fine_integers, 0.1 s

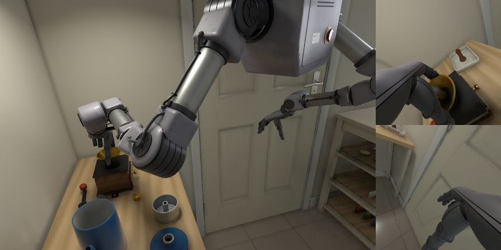R 147 -263 850, 0 0 -100, 100 0 0, 96, tips 15 -12 123, 26 105 124, 5 106 125, -16 106 122, -40 102 103. L 455 423 939, 3 6 -100, -87 50 0, 96, tips 15 10 124, 26 -105 125, 5 -103 125, -12 -41 59, -28 -39 53. Base. Camera -295 679 1360, 68 -61 -41, -69 -72 -7
14666,-26324,85035,22212,22215,-3,9600,1501,-1205,12306,2592,10542,12444,500,10633,12532,-1610,10618,12174,-3972,10202,10318,45514,42261,93939,-15418,26704,600,9600,1533,1031,12353,2590,-10522,12451,500,-10294,12541,-1158,-4143,5903,-2752,-3929,5300,0,0,0

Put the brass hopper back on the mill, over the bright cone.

14665,-26299,85032,22213,22215,-1,9600,1499,-1201,12307,2591,10539,12445,500,10631,12533,-1610,10615,12175,-3972,10200,10320,45711,42367,96539,-15416,26701,607,9440,1533,531,12453,2590,-10422,12451,500,-9994,12541,-1158,-4043,6603,-2752,-3729,6000,-2,-5,-3
